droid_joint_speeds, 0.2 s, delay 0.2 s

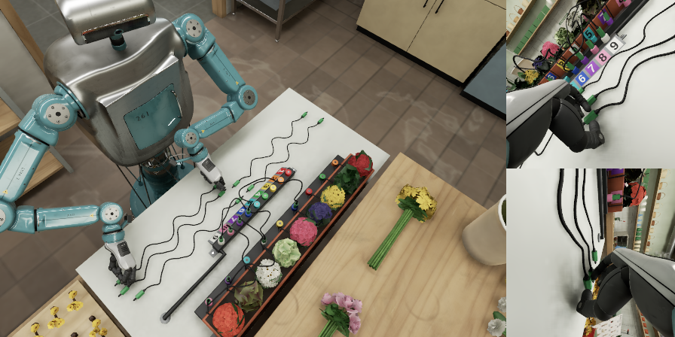R joints 40 70 -81 123 -10 -84 63, 398 -424 858, 11 -67 -74, 99 4 11, 12, tips 17 28 107, 17 66 107, 7 43 74. L joints 47 18 -87 117 -2 -103 87, 380 24 855, 11 5 -99, -99 -4 -12, 11, tips 17 -28 106, 17 -66 108, 6 -43 74. Torso joints 337. Base. Camera 808 -325 1945, -30 40 -87, 74 67 5

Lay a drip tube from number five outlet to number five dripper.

[0.06, -0.04, 0.04, -0.07, 0.26, 0.03, -0.20, 0.88, 0.000, 0.000, 0.000, 0.000, 0.000, 0.000, 0.000, 0.000, 0.000, -0.01, -0.02, 0.12, -0.06, 0.22, 0.03, -0.08, 0.88, 0.000, 0.000, 0.000, 0.000, 0.000, 0.000, 0.000, 0.000, 0.000, 0.000, 0.000, 0.000, 0.00]
